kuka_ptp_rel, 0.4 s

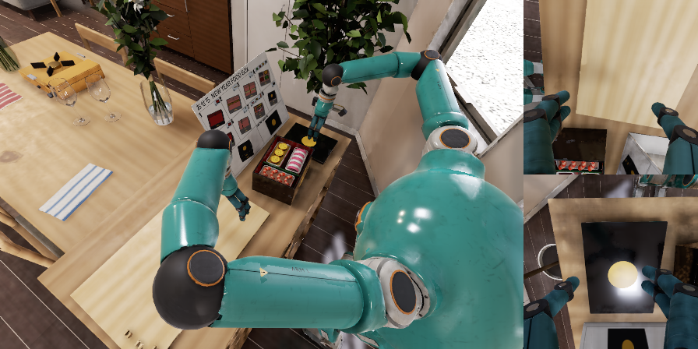R joints 110 87 -80 111 99 -83 -51, 484 -296 74, -1 -1 -100, -17 99 0, 88, tips 0 -54 146, 12 52 147, -12 52 147. L joints 148 77 -115 109 -65 75 67, 487 222 142, 0 -1 -100, 97 24 -1, 116, tips 0 68 146, 12 -65 147, -12 -66 146. Torso joints 366. Base. Camera 184 463 777, 36 -49 -79, -77 -64 4

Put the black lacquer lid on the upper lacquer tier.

R: PTP_REL {A1 -0.91, A2 -1.76, A3 -0.35, A4 -1.30, A5 -0.96, A6 0.90, A7 0.78}
R: GRIP(102.1)
R: SET_thumb({thumb_x 0.0, thumb_y -4.4, thumb_z 0.3})
R: SET_index({index_x 0.0, index_y 6.2, index_z 0.1})
R: SET_middle({middle_x 0.0, middle_y 5.2, middle_z 0.1})
